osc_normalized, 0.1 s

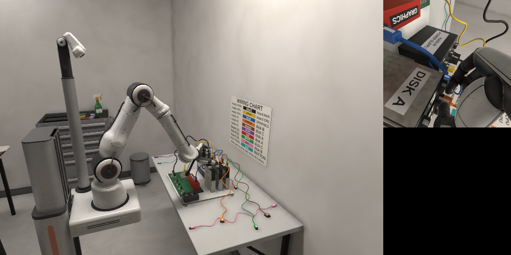R 691 196 174, 91 -2 -42, -1 100 -6, 10, tips 26 43 156, 26 85 157, 9 64 89, -14 61 79, -31 60 72. Base. Camera 89 -1040 814, 33 90 -29, 94 -35 -1

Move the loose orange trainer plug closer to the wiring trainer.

[-0.030, 0.002, 0.028, 0.003, 0.026, -0.006, 0.77, 0.000, 0.000, 0.000, 0.000, 0.000, 0.000, 0.000, -0.007, 0.022, 0.000, -0.004, 0.014, 0.003, -0.004, 0.010, 0.000, 0.000, 0.000]
